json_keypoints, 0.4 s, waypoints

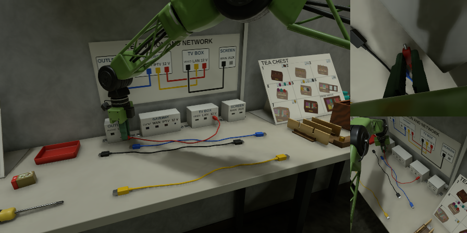R 1106 119 25, 0 0 -100, 39 -92 0, 12. Base. Camera 549 554 361, 55 -76 -35, -82 -57 -6
{"arm": {"points": [1105.7, 118.4, 144.5, 1099.6, 133.2, 24.5, 1112.1, 104.1, 24.5]}, "base": [0.0, 0.0, 0.000]}

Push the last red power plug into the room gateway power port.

{"arm": {"points": [1025.3, 45.7, 159.6, 1026.7, 55.5, 39.6, 1023.6, 35.8, 39.6]}, "base": [0.0, 0.2, 0.000]}
